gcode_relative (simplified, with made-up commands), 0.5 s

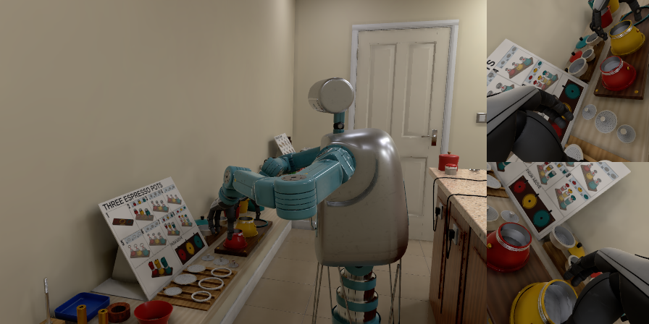R 437 -45 88, -1 0 -100, 94 35 0, 76, tips 15 1 124, 24 92 126, 6 92 125. L 416 272 133, 0 0 -100, -82 57 0, 62, tips 15 -9 124, 24 -85 125, 6 -85 125. Base. Camera -18 1403 551, 30 -94 -16, -95 -31 0

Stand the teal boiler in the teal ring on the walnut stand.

T1 G91 G1 X17.5 Y-83.4 Z41.8 A0.0 B0.0 C0.0 S87.1
T1 M100 (thumb) -0.1 -6.5 0.0
T1 M100 (index) 0.0 5.7 0.0
T1 M100 (middle) 0.1 6.4 0.0
